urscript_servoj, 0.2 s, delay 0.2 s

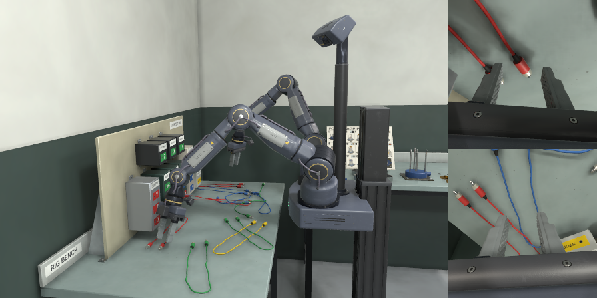R joints 6 23 -12 101 -25 41 23, 482 -364 162, 19 -9 -98, 42 91 0, 34. L joints -7 60 -35 74 -8 32 53, 613 377 39, 20 30 -93, -83 55 0, 47. Torso joints 516. Base. Camera 142 1599 574, 19 -97 -16, -98 -19 -2
servoj([0.1038, 0.4067, -0.2070, 1.7604, -0.4278, 0.7092, 0.4096]) # right
rq_move(175) # right
servoj([-0.1153, 1.0453, -0.6171, 1.2915, -0.1455, 0.5638, 0.9256]) # left
rq_move(147) # left
set_torso([0.516])
set_base([0.000, 0.000, 0.0000])

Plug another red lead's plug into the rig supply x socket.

servoj([-0.0727, 1.0965, -0.6019, 1.2516, -0.1396, 0.5391, 0.9142]) # left
